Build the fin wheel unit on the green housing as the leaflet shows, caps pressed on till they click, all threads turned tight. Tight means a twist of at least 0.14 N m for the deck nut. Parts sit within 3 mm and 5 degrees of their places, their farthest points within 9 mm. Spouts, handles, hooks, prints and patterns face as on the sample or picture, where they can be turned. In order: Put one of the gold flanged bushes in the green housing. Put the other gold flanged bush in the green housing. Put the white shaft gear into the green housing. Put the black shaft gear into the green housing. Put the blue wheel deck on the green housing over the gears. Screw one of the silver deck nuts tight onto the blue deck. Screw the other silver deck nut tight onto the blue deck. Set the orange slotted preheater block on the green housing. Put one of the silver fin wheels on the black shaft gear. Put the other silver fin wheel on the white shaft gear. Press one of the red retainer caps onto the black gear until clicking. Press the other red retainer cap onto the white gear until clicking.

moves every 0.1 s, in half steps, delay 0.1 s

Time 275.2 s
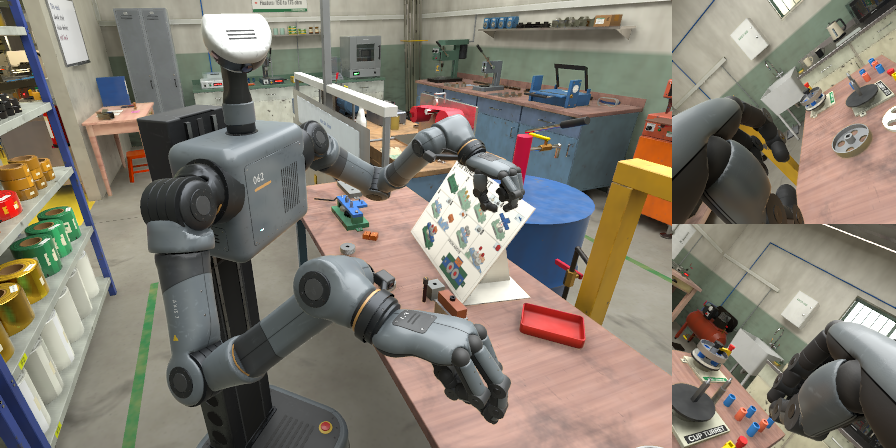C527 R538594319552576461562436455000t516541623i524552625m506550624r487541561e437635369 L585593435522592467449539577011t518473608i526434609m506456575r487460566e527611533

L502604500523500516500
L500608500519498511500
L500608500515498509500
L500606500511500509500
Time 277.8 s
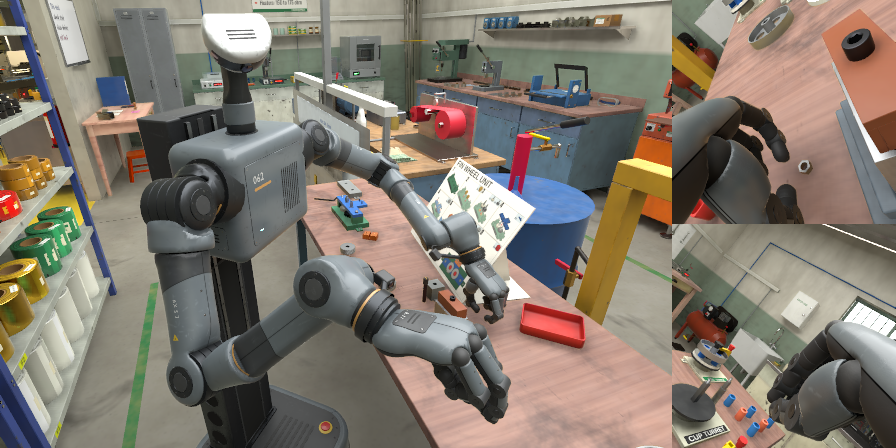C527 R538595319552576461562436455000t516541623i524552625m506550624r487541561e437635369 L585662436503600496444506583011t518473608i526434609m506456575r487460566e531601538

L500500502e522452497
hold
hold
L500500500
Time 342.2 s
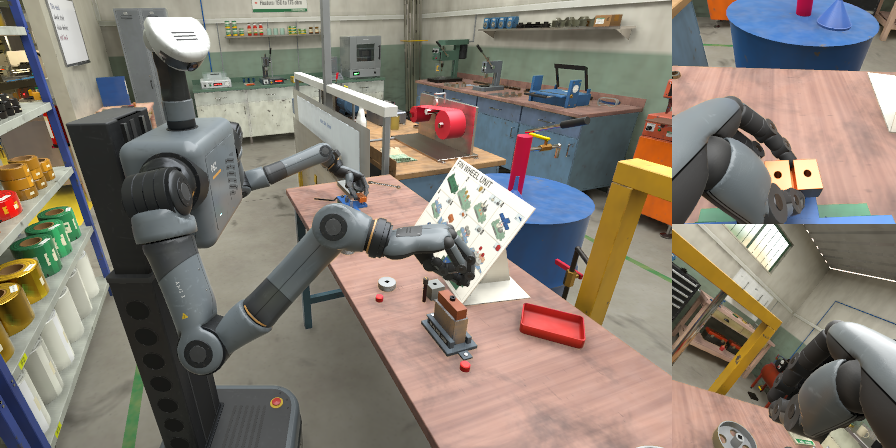C527 R548594380563576485575436483000t517541623i524552625m506550624r487541561e435635386 L516648599524579443416487447010t516472623i525435624m506455564r486457556e405624572

L502502498
R500500500 L500498500500496500500
Rt500502499 L500496502500490498500
R498500498 L500498500500494500500
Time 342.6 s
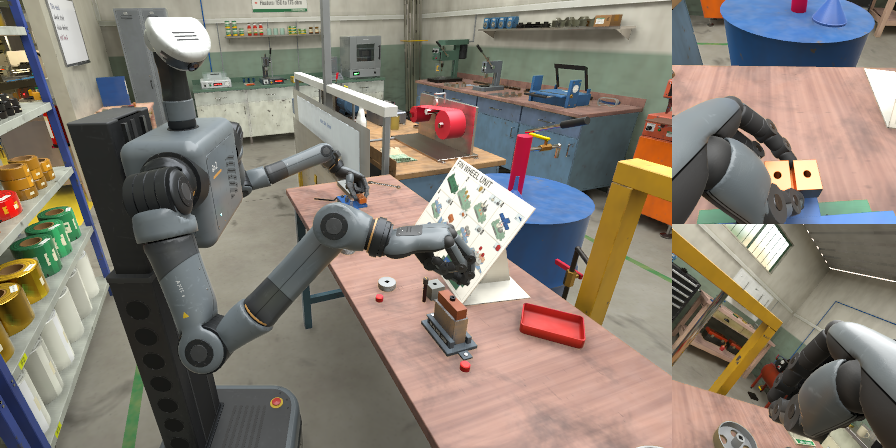C527 R548594381563576485575436483000t517541623i524552625m506550624r487541561e435635386 L516649599523579443416487448010t516472623i525435624m506455564r486457556e406623572

L500498498500500500500
L500498500500502500500
hold
hold
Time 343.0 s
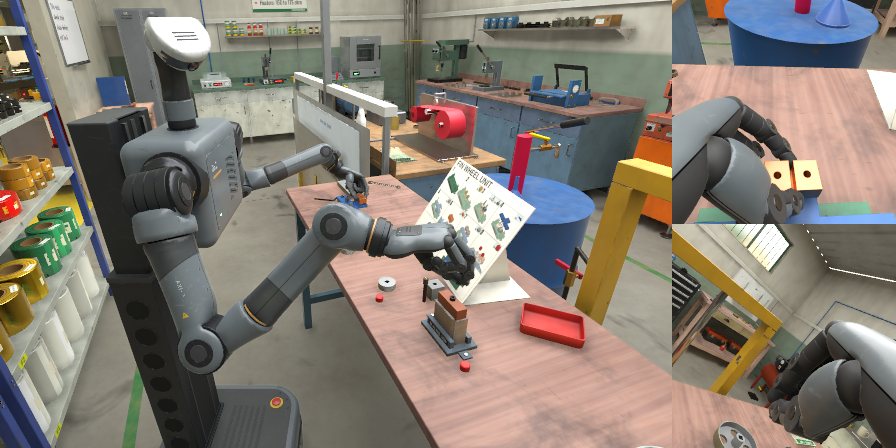C527 R548594381563576485575436483000t516541622i524552625m506550624r487541561e435635386 L516649599523579443416487447010t516472623i525435624m506455564r486457556e405624572

hold
hold
L500508500
L498514500
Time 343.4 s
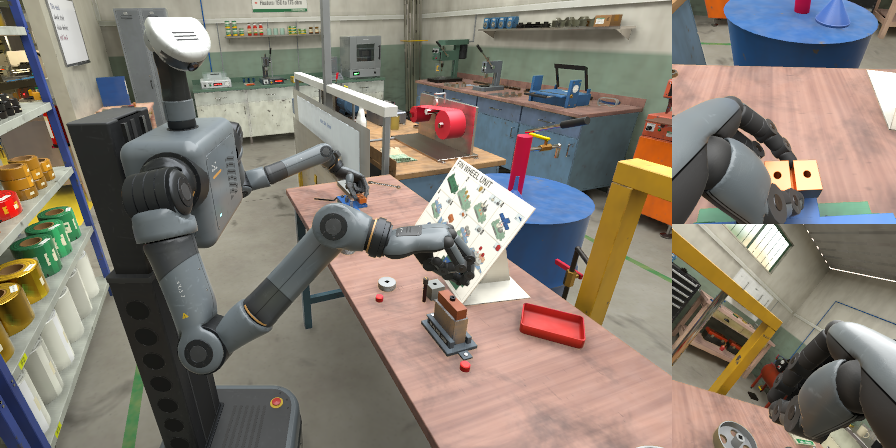C527 R548594381563576485575436483000t516541622i524552625m506550624r487541561e435635386 L516649599523579443416487447010t516472623i525435624m506455564r486457556e406624572

L498510498
hold
Rt501503500 L500500500
hold
L500502498t508473491i498528488
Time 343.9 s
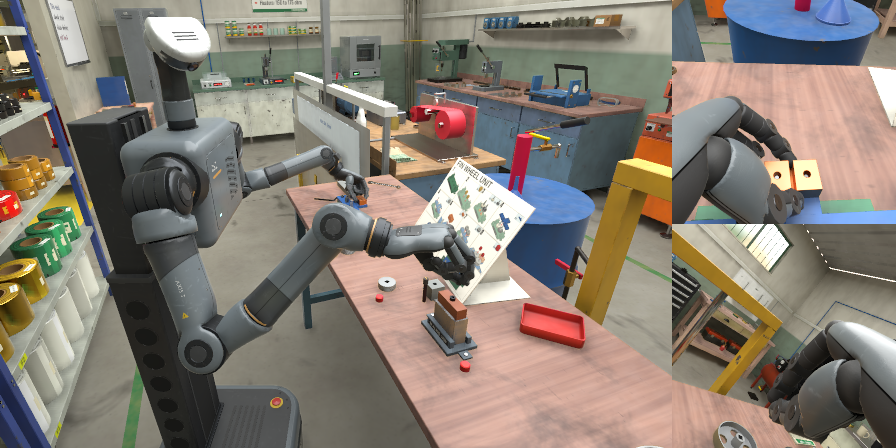C527 R548594381563576485575436483000t517541623i524552625m506550624r487541561e435635386 L516651599523579443416487447010t516472623i525435624m506455564r486457556e405624571

Lt502490498i499510497
Lt500501500i500499500
Li500499500
Rt500503499 Lt500501500i500499500
Lt500502500i500498500
Lt501506500i501496500m500500502r500501502
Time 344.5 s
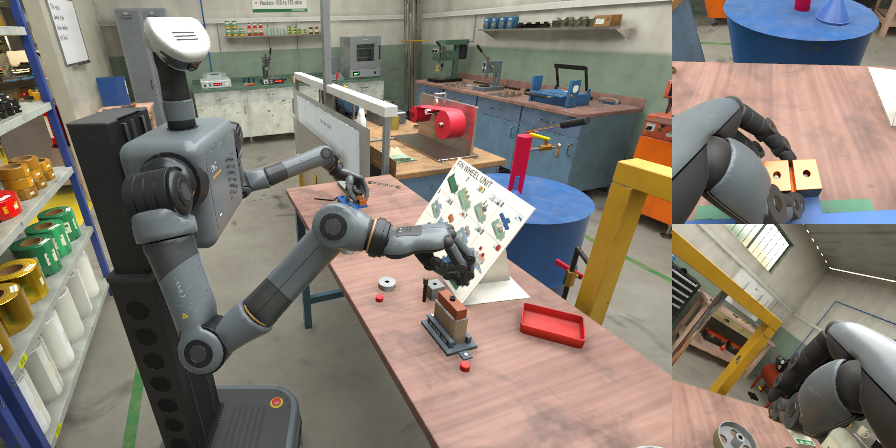C527 R548594381563576485575436483000t517541623i524552625m506550624r487541561e435635386 L516651599523579443416487447014t515474623i525432625m506455564r486457556e405624571

L500500500i500495500m500501505r500501505
Li500497500m500500506r500501505
Lt501501500m500500506r500501505
L500496500i500501500m500500506r500501505
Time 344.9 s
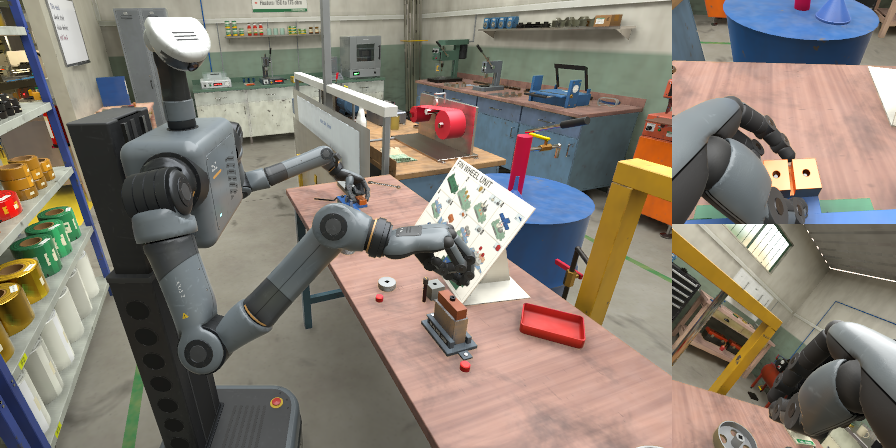C527 R548594381563576485575436483000t516541623i524552625m506550624r487541561e435635386 L516651599523579443416487447021t516480623i526428625m506456568r487458560e405624571

L500488500t500499501r500501505
L500478500
L500466502m500500501
L498458502
